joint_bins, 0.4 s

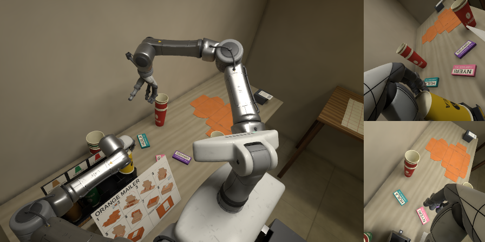R joints 115 60 -111 79 -67 83 -51, 663 -222 502, 10 47 -88, -5 -88 -48, 104, tips 9 -10 133, 25 111 135, 7 113 135, -11 113 131. L joints 66 33 -76 109 48 -51 19, 602 -80 257, 19 0 -98, -28 96 -5, 50, tips 13 -19 134, 26 -84 136, 7 -85 136, -11 -46 62. Torso joints 883. Base. Camera 22 317 1164, 42 -60 -69, -74 -66 12

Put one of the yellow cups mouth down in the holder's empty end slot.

128 127 128 127 128 129 127 255 128 128 128 128 128 128 128 128 128 128 128 128 125 125 126 119 127 134 123 85 127 128 128 128 128 128 128 128 128 128 128 128 128 128 128 128
